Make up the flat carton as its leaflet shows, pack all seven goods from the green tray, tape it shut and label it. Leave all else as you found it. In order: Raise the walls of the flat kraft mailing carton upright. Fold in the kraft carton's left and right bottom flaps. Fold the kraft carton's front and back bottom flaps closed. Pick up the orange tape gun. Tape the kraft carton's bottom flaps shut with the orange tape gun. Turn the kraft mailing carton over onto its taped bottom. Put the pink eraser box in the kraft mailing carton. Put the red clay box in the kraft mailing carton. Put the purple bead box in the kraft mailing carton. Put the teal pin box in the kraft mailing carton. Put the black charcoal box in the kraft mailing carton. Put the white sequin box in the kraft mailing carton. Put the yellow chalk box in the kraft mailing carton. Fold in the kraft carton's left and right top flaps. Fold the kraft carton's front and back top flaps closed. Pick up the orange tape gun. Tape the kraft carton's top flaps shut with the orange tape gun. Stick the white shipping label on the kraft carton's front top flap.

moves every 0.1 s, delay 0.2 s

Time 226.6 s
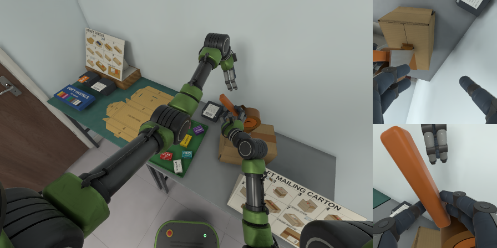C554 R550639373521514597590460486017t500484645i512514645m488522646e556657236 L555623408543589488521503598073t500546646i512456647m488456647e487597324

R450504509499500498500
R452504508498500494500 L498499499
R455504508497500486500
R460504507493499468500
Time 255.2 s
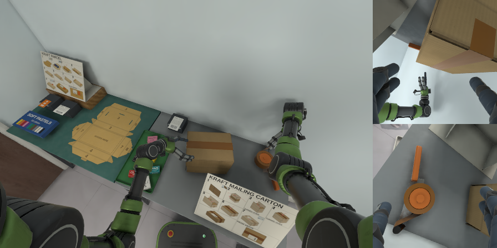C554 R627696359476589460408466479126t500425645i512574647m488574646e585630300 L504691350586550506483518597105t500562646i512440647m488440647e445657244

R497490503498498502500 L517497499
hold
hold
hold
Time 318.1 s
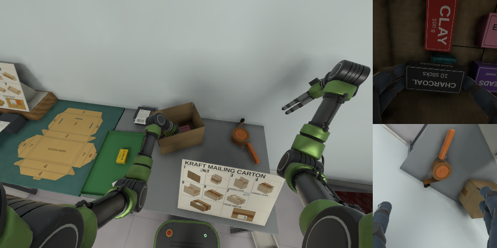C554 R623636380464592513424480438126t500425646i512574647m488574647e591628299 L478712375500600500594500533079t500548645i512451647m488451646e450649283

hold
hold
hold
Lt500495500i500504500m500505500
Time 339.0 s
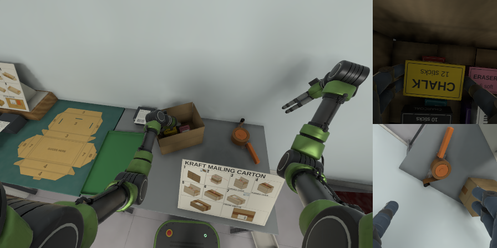C554 R621637381461591516421476443106t500437646i512560647m488561647e591628299 L473708393492597523594500533081t500548645i512450647m488449647e450647288

R472515516498530517500t500511500i500488500m500488500 L503435498t500508500i500496500m500496500
R469517517498532518500t500511500i500488500m500489500 L505430498
R466519518497534520500t500511500i500488500m500489500 L505429498
R465520520497536521500t500511500i500488500m500488500 L505433498
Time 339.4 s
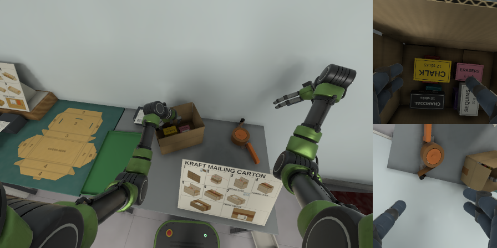C554 R612642386452583527413460470079t500451646i512546647m488547647e587630299 L474688393492597524594499533094t500556645i512445647m488445647e451647288

R463520521496538522500t500511500i500488500m500488500 L503446499499499500500
R461521521495540522500t500512500i500488500m500488500 L500460499498498500500
R459521521494541522500t500512500i500489500m500488500 L497474500498497499500
R458522521493541523500t500507500i500495500m500495500 L495484501497496499500
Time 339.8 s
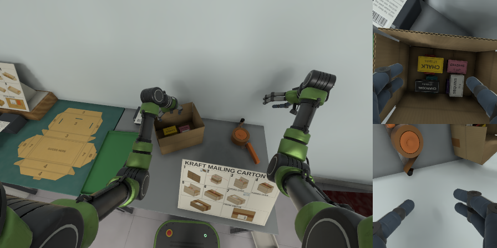C554 R601648393448573545421440507052t500464646i512532647m488534647e582633298 L476670392492597523594500534095t500556645i512445647m488445647e452644293

R458520520492541523500t500506500i500496500m500495500 L494490501497495499500
R458520520491542523500t500504499i500497499m500497499 L494493501497495498500
R457520518490542523500t500509497i500493498m500493498 L493496501498494498500
R457519517489542523500t500501500i500499500m500498500 L493497501498494498500
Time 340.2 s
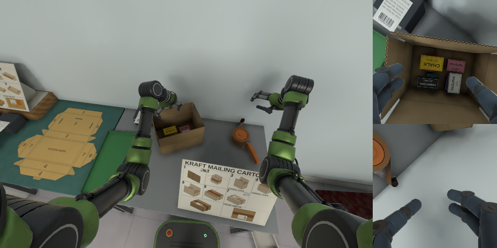C554 R588655401455565561450425544036t500473646i512526647m488527647e576635297 L474665393492598519592500538095t500556645i512445647m488445647e452643295

R456517514488541522500 L493498501498494498500
R457515511486541522500m500502501 L493498501498495498500
R457513508485541522500 L493499501498495498500
R457512504484541521500 L493499501498495498500
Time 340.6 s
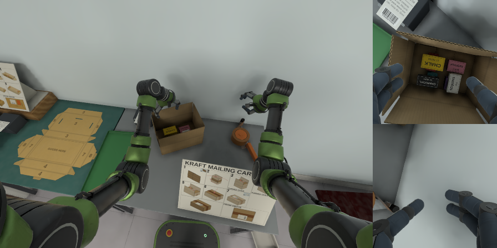C554 R574661406470565570495425566033t500474646i512524646m488525647e570636298 L473665393493598516590499544095t500556645i512445647m488445647e451642296

R457510500482540520500 L493499501498494498500
R458508497481539519500 L493500501498494498500
R459505493479538517500 L493500501497494498500
R460504490478537516500 L494501501497495498500
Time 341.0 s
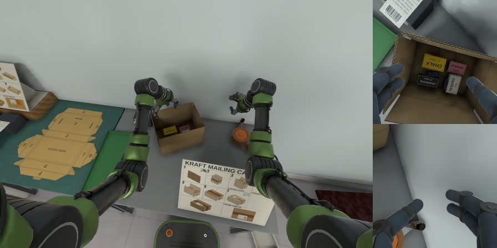C554 R562665407484571568536440571034t500474646i512524646m488525647e565636299 L471665394495599514587498549095t500556645i512445647m488445647e450642297

R461502488477536515500 L494500501498495498500
R463500486476534513500 L494500501498495498500
R465498485476531512500 L494500501498495498500
R468498484476528510500 L494500501498495499500
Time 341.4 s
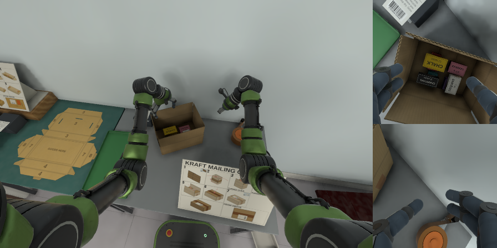C554 R548667404497586550576469558034t500474646i512524646m488525647e559634302 L469665395496599511584497555095t500556645i512445647m488445647e450641298

R471497485477525509500 L495500500498495499500
R474497485478523507500 L496500500499496499500
R477497486480521506500 L496500500499496499500
R480497487482518505500 L496500500499497499500
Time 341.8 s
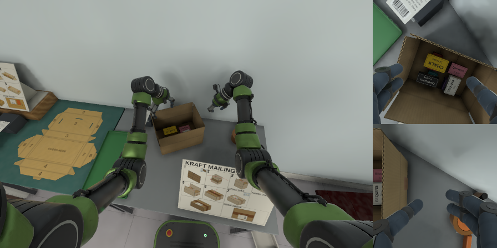C554 R540667399499596529591488540034t500474646i512524646m488525647e556632305 L467666395497600508581497559095t500556645i512445647m488445647e449641299

R485498490487512504500
hold
hold
R500499498
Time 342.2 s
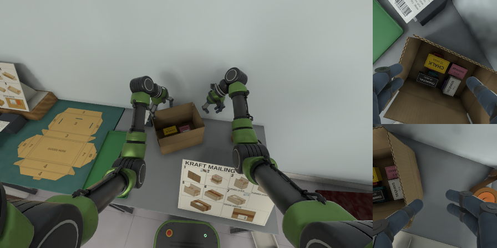C554 R534666395498599511597499524034t500474646i512524646m488525647e554629308 L466666395498600507579497561095t500556645i512445647m488445647e449641299

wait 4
R501499498 L501499498
hold
hold
hold
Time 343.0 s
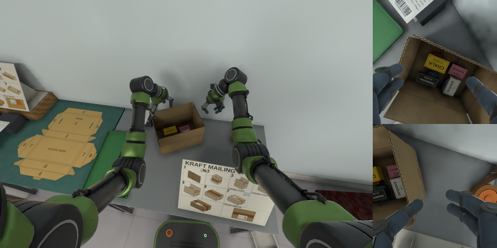C554 R533666395498599510597500523034t500474646i512524646m488525647e554628308 L466666395498600507579497561095t500556645i512445647m488445647e449641299

L500499499
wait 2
R500497499 L500496499
R500491499e500489502 L500490499e500490502
R500483499e500481502 L500482499e500482502
R500478499e500476502 L500478499e500476502
R500481498e500478502 L500481498e500479501
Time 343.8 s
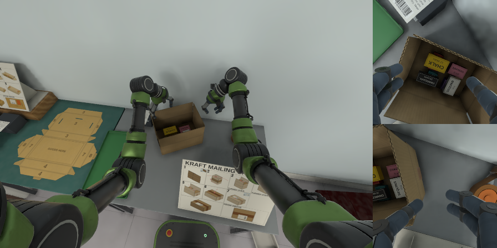C554 R534666395498599510597500523034t500474646i512524646m488525647e554628308 L466665395498600507579497561095t500556645i512445647m488445647e449640299

R500488498 L500488498
hold
hold
hold
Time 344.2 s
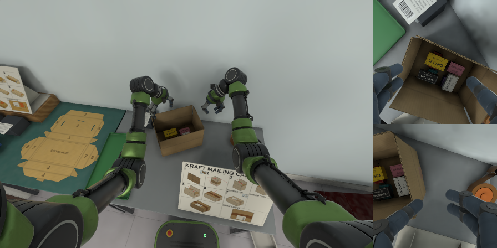C554 R533666395498599510597500523034t500474646i512524646m488525647e554628309 L466666395498600507579497561095t500556645i512445647m488445647e449641299

B500500502
B500499514
B501497529
B502496538
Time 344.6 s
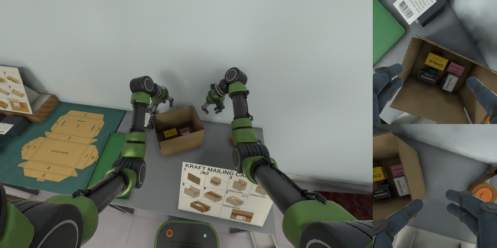C554 R533666395498599510597500523034t500474646i512524646m488525647e553628309 L466666395498600507579497561095t500556645i512445647m488445647e448641298

B501497534
B500498518
hold
hold
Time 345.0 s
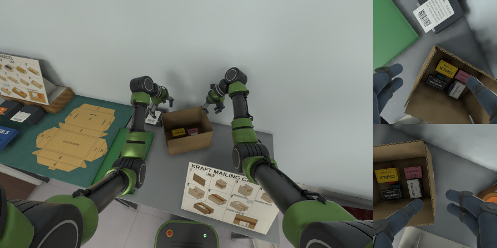C554 R533666395498599510597500523034t500474646i512524646m488525647e554628308 L466666395498600507579497561095t500556645i512445647m488445647e449641299

hold
hold
hold
hold
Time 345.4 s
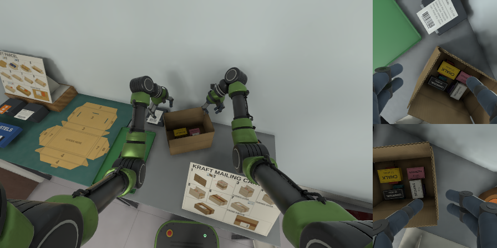C554 R533666395498599510597500523034t500474646i512524646m488525647e554629309 L466666395498600507579497561095t500556645i512445647m488445647e448641299

R497518500 L497519499
R496534500 L496536499
R496535499 L496536499
L497522499
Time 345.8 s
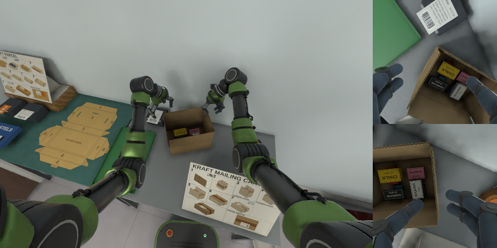C554 R533667395498599510597500523034t500474646i512524646m488525647e554629308 L466667395498600507579497561095t500556645i512445647m488445647e449641299

R499508499
hold
L500500498
hold
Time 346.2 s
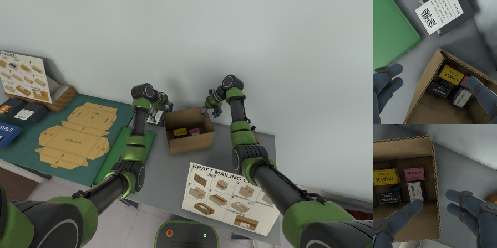C554 R532676395498599510597500523034t500474646i512524646m488525647e554629307 L465676395498600507579497561095t500556645i512445647m488445647e448642296

R500500499 L501501499t500491500i500507499m500507499
R500503499 L501503499t500487500i500510499m500511499
R501505499 L501506499500499500500t500487501i500511500m500511500
R501507499 L501507498t500487500i500512500m500513500
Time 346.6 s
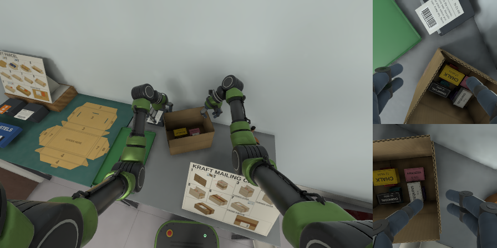C554 R532676395498599510597500523034t500474646i512524646m488525647e554630307 L465676395498600507579497561088t500552645i512448647m488448647e448642296

R501509499 L501510498t500488500i500512500m500512500
R501513499 L500513498t500488500i500512500m500512500
R500518498 L500518499t500488500i500512500m500512500
R499523498 L501522502t500495500i500512500m500511500
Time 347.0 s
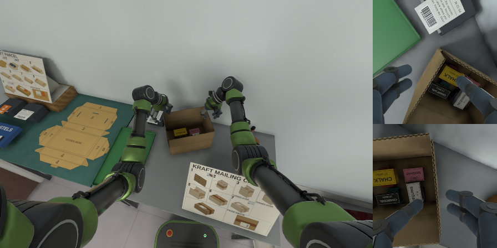C554 R533679396498599510597500523034t500474646i512524646m488525647e554630307 L465679395498600507578497562058t500537646i512462646m488462646e448643295

R497522497 L502522506t500495500i500505500m500505500
R494516497 L504516512t500497500i500505500m500505500
R490508496 L507509513t500493498i500503499m500503499
R487503496 L511502511t500499500i500502500m500502500
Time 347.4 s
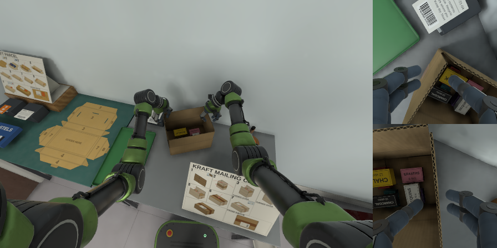C554 R532685395498599510597500523034t500474646i512524646m488525647e554630307 L465685396498600507578497562039t500529646i512473647m488473647e448643295

R484501494501499500500 L517501503501503500500i500501500
R481503492503499501500 L524502494503509501500
R478507490505500502500 L530506488505515501500
R476512488505500504500 L533510484506520500500m500502500
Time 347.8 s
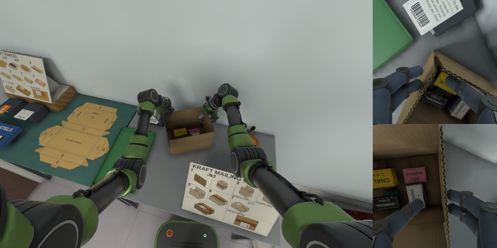C554 R528688394498599510597500523035t500474646i512526647m488526647e552631305 L469688400498600507579497561034t500526645i512475646m488474647e450641298

R477516487503499508500m500498500 L534516481508523497500
R479520487500498514500m500496500 L532520479510524492500m500506499
R483524488497497518500i500497500 L528525480510523488500m500507499
R487528490496497519500m500495499 L521528484509521485500m500508499
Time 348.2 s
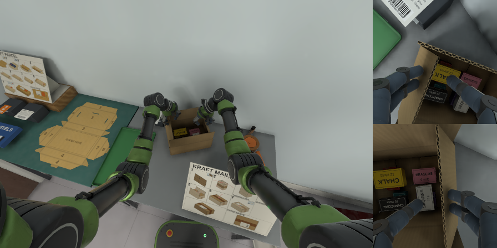C554 R522690392494599515597502524036t500474646i512527647m488528647e550635301 L478690396499599513589495545037t500526646i512475646m488470647e452643295

R491529493496497519500i500499500m500494499 L515530487507516484500m500509499
R495530495496497518500m500494499 L509530489506510483500m500508499
R498524496497498515500i500501500 L505525490504505486500m500507499
hold
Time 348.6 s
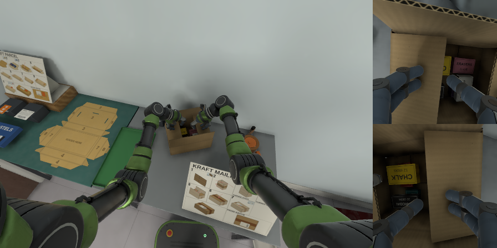C554 R516699389473596511593523527034t500474646i512524647m488526647e553633304 L486699391519596522595477520034t500526646i512475646m488475647e450647289

hold
R500502498 Lm500498501
Rm500502501 L500502498500500499500m500496501
Rm500504501 L500502498m500495502
